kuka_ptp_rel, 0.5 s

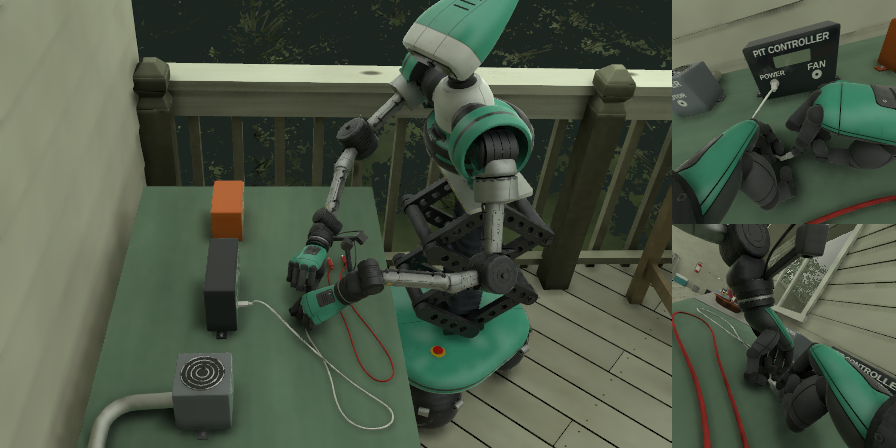R joints 68 -9 -82 57 5 -9 55, 548 327 742, 26 58 -77, 47 63 62, 0, tips 21 44 80, 17 49 125, 6 44 75, -10 40 66, -22 38 60. L joints 15 33 13 102 52 -67 9, 547 353 717, 6 -38 -92, -99 -12 -2, 10, tips 17 -30 107, 18 -65 107, 7 -44 74, -10 -40 66, -22 -39 60. Torso joints 149. Base. Camera 812 1542 1933, -20 -77 -61, -97 22 5

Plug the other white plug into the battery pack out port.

R: PTP_REL {A1 -1.38, A2 0.23, A3 0.71, A4 0.69, A5 -1.14, A6 -0.29, A7 -0.47}
R: SET_index({index_x 0.7, index_y -1.0, index_z -0.4})
L: PTP_REL {A1 0.09, A2 0.01, A3 -0.04, A4 -0.16, A5 0.04, A6 0.02, A7 -0.07}
L: GRIP(10.0)
L: SET_thumb({thumb_x 1.1, thumb_y 0.6, thumb_z -0.5})
